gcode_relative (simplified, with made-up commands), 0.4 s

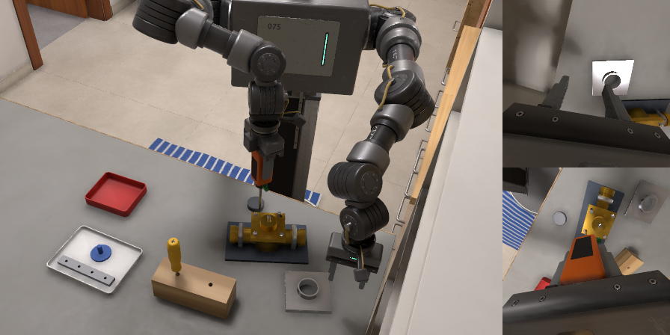R 463 -64 249, 1 0 -100, 84 54 1, 42. L 681 150 134, 1 0 -100, -21 -98 0, 58. Base. Camera 1359 -41 1094, -73 -4 -69, -9 100 3

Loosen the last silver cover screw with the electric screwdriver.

T1 G91 G1 X0.5 Y-6.3 Z-8.6 A0.0 B0.0 C0.0 S28.1
